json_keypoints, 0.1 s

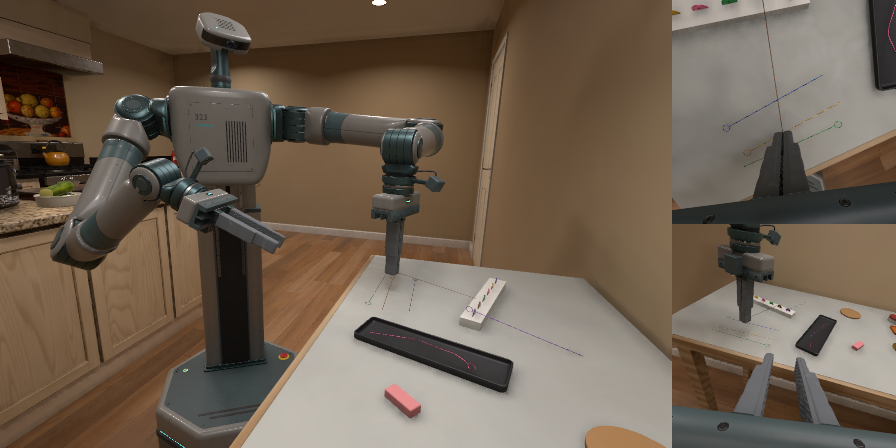R 635 110 128, 36 83 -44, 92 -39 0, 30. L 620 365 52, -2 -1 -100, 61 -79 -1, 1. Camera 1265 58 304, -94 26 -22, 26 97 2
{"right": {"points": [592.1, 11.3, 180.3, 611.9, 120.3, 128.0, 657.9, 100.6, 128.3]}, "left": {"points": [622.8, 366.1, 171.8, 626.5, 356.7, 51.7, 613.8, 373.3, 51.9]}}

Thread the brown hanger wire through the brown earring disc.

{"right": {"points": [591.8, 11.2, 180.5, 611.7, 120.3, 128.2, 657.7, 100.6, 128.4]}, "left": {"points": [622.6, 366.0, 170.3, 627.4, 355.3, 50.3, 612.5, 374.3, 50.4]}}
